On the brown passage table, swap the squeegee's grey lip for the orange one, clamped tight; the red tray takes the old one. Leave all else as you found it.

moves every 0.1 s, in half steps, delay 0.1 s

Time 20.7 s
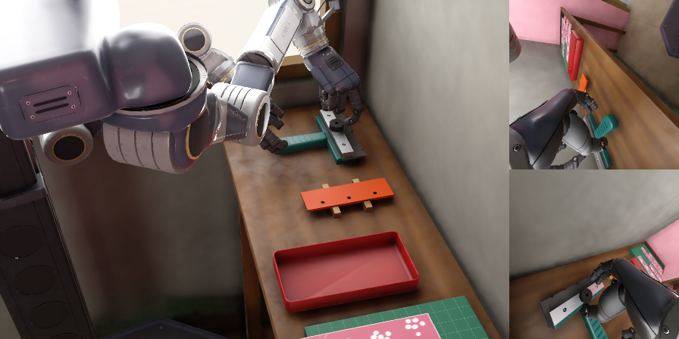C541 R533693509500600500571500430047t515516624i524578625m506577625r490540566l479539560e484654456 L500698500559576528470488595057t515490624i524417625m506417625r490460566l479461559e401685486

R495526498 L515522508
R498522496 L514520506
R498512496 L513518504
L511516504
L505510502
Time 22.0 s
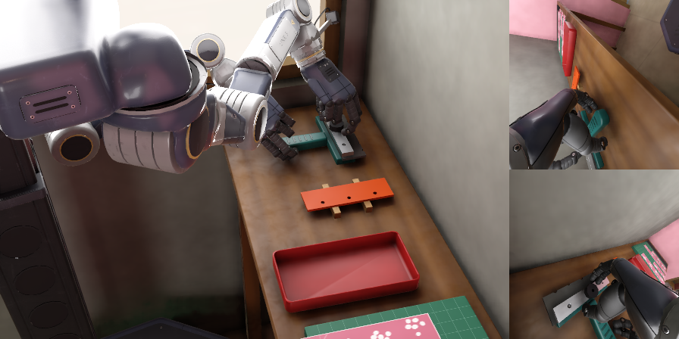C541 R532699509500600500571500430047t515516624i524578625m506577625r490540566l479539560e484656455 L505705503559576528469489595057t515489624i523418625m506417625r490460566l479461559e404686487

Lt500489500i500512500m500512500
Lt500491500i500511500m500512500
Lt500491500i500510500m500506500
Lt501495498i500501499m500502498r500500499
Lt502480494i499506498m500507496r500500497l500499498
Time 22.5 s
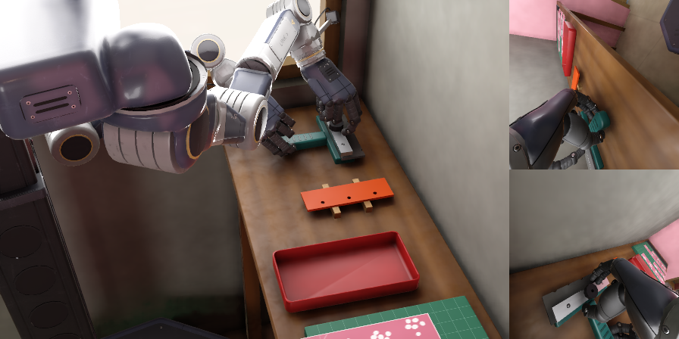C541 R532699509500600500571500430047t515516624i524578625m506577625r490540566l479539560e484656455 L505705503558576528469488594029t515477625i524433626m506433627r490460566l479461559e404686487

Lt503468488i498512495m500514493l501500497
Lt503467487i498515495m499516493r500500497l501500497
Lt503466487i498518494m499518493r500500497l501499498
Lr500500497l501500498
Lr500500497l500500498
Lr500500497l500500498
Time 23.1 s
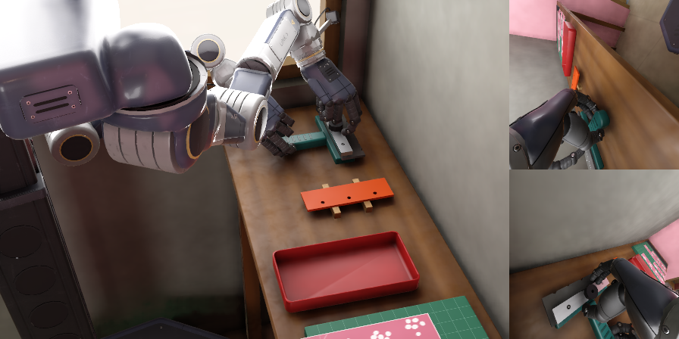C541 R532699509500600500571500430047t515516624i524578625m506577625r490540566l479539560e484656455 L505705503558576528470488595026t515474624i524433625m506433625r490460561l479460555e404686487

hold
R499498498500498500500t500504500i500496500m500496500 Lr500499497l500499498
Rt500512500i500488500m500489500
R497498499500496500500t500512500m500489500
R497498499500494500500t500511500i500488500m500489500
